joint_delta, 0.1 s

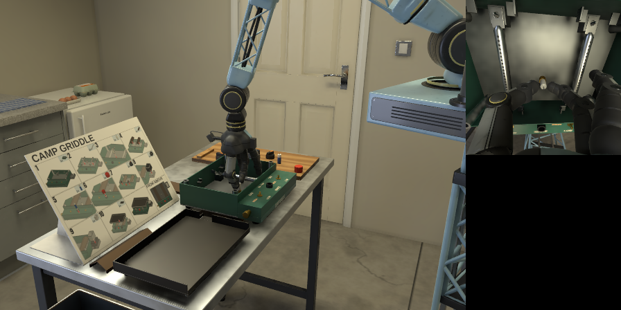R joints -38 53 -4 110 -2 18 107, 559 320 65, 2 -7 -100, 35 -93 7, 15, tips 0 -20 175, 30 95 176, 0 18 177, -30 95 176. Torso joints 701. Base. Camera -404 1228 611, 70 -64 -33, -68 -74 -1

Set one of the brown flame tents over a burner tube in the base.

R500484499507501509498502t500499500i500515492m500502500r500515492 B500500500
